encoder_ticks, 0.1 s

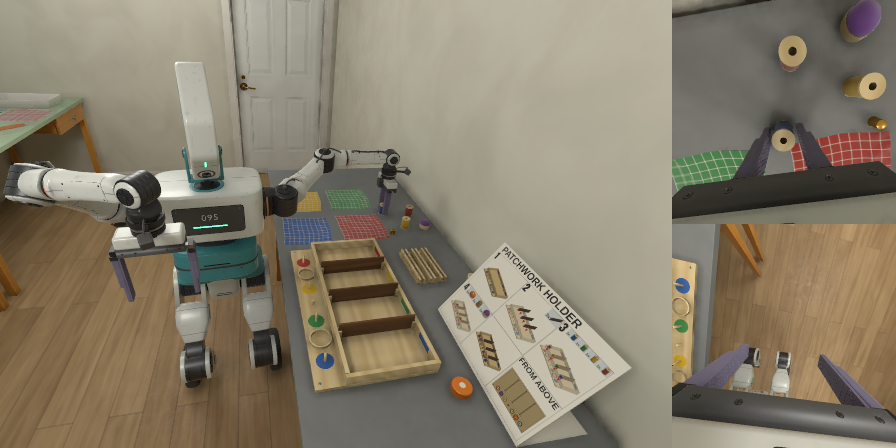R joints 135 22 -105 83 -50 98 -121, 430 -95 225, 0 0 -100, 0 -100 0, 128. L joints 80 143 -89 58 100 -90 1, -180 742 13, 0 0 -100, 100 -7 0, 46. Torso joints 213. Base. Camera 1092 82 803, -80 27 -53, 28 96 7
3580,2298,850,2997,1482,3163,667,128,2956,3680,1034,2706,3183,1024,2054,46,213,0,0,2048

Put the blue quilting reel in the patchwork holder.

3580,2298,850,2997,1482,3163,667,128,2956,3680,1033,2707,3183,1024,2054,24,213,0,0,2048
